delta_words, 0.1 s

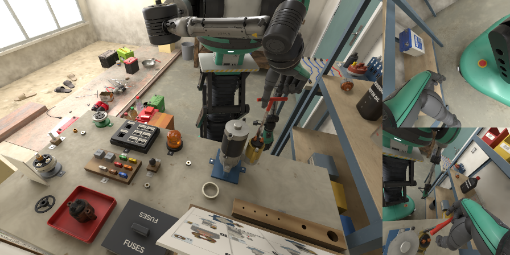R 230 282 409, 1 100 -1, 77 0 63, 36, tips 15 11 124, 15 82 125, 6 44 74, -10 40 66, -22 39 60. L 510 958 848, -2 88 48, -5 -48 88, 96, tips 15 12 123, 21 -106 124, 4 -106 125, -13 -107 122, -28 -104 102. Base. Camera 1447, 1 70 72, 100 -1 0

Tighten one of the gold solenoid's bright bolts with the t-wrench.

R right 0 tipaway 0 open 1t500500500i500500500m500500500r500500500l500500500 L right 0
